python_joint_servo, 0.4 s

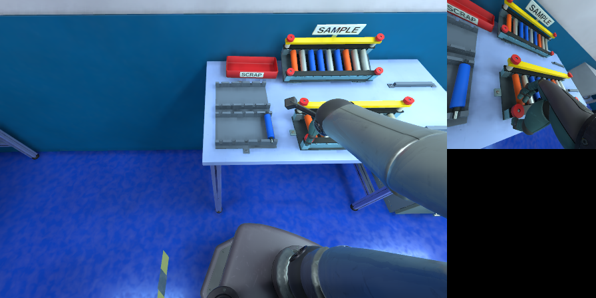R joints 34 0 45 126 -38 25 56, 455 40 55, 0 0 -100, 97 -25 0, 42, tips 15 18 124, 24 75 126, 6 75 125, -10 41 63, -22 40 58. Torso joints 507. Base. Camera 6 178 573, 50 18 -85, 34 -94 0
arm.servo_j([0.593, 0.006, 0.782, 2.191, -0.671, 0.430, 0.983])
arm.gripper.move(0.042)
arm.move_thumb(0.015, 0.018, 0.124)
arm.move_index(0.024, 0.075, 0.126)
arm.move_middle(0.006, 0.075, 0.125)
arm.move_ring(-0.010, 0.041, 0.063)
arm.move_little(-0.022, 0.040, 0.058)
torso.move(0.507)
base.move(0.000, 0.000, 0.000)

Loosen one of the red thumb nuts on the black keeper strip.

arm.servo_j([0.580, 0.117, 0.738, 2.099, -0.764, 0.447, 0.995])
arm.gripper.move(0.040)
arm.move_thumb(0.015, 0.020, 0.124)
arm.move_index(0.023, 0.075, 0.126)
arm.move_ring(-0.010, 0.041, 0.065)
arm.move_little(-0.022, 0.040, 0.059)
